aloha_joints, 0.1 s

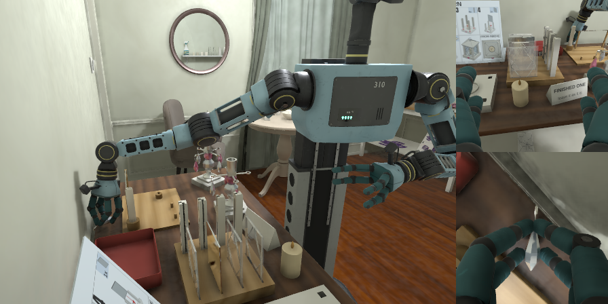R joints -37 49 74 43 60 -74 37, 53 -790 815, 22 -13 -97, -51 -86 0, 0, tips 19 -5 131, 19 8 131, -19 16 131, -19 -15 131. L joints 2 36 -50 133 -109 34 -135, 266 -98 992, 7 -98 -17, -100 -8 0, 112, tips 19 66 131, 19 -66 131, -19 -66 131, -19 66 131. Torso joints 726. Base. Camera 863 -502 1306, -94 13 -32, 14 99 0
[0.042, 0.633, -0.877, 2.330, -1.911, 0.586, -2.350, 1.00, 0.019, 0.066, 0.131, 0.019, -0.066, 0.131, -0.019, -0.066, 0.131, -0.019, 0.066, 0.131, -0.641, 0.848, 1.298, 0.744, 1.044, -1.299, 0.648, 0.00, 0.019, -0.005, 0.131, 0.019, 0.008, 0.131, -0.019, 0.016, 0.131, -0.019, -0.015, 0.131, 0.726, 0.000, 0.000, 0.000]

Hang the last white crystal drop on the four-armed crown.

[0.042, 0.633, -0.877, 2.330, -1.911, 0.586, -2.350, 1.00, 0.019, 0.066, 0.131, 0.019, -0.066, 0.131, -0.019, -0.066, 0.131, -0.019, 0.066, 0.131, -0.644, 0.847, 1.302, 0.747, 1.045, -1.302, 0.648, 0.00, 0.019, -0.002, 0.130, 0.019, 0.005, 0.129, -0.019, 0.010, 0.130, -0.019, -0.009, 0.130, 0.726, 0.000, 0.000, 0.000]
